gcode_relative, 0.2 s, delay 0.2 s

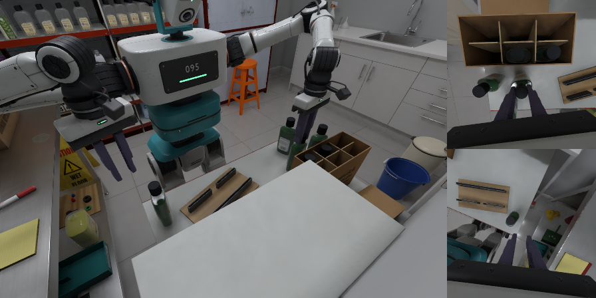R 310 -300 234, 0 0 -100, 20 -98 0, 26. L 435 245 158, 0 0 -100, 4 -100 0, 30. Base. Camera 729 -293 586, -62 43 -65, 59 81 -2

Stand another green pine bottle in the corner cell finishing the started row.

T2 G91 G1 X-0.4 Y0.4 Z39.2 A0.0 B0.0 C0.0 S25.3
